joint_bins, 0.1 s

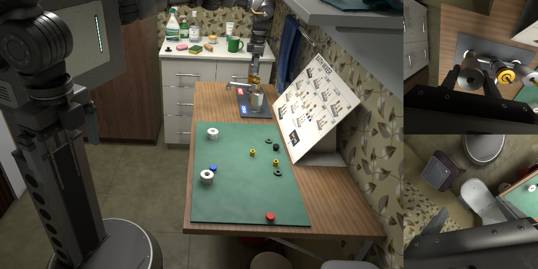R joints 142 38 -124 143 -60 25 -170, 350 -259 1210, 0 0 -100, 0 100 0, 110. L joints 99 69 -128 41 -72 24 -90, 390 782 1021, 0 0 -100, 43 -90 0, 50. Torso joints 861. Base. Camera 740 -531 1561, -34 74 -58, 90 44 4

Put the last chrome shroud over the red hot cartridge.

128 128 128 128 128 128 128 255 125 127 129 127 130 129 129 96 128 128 128 128
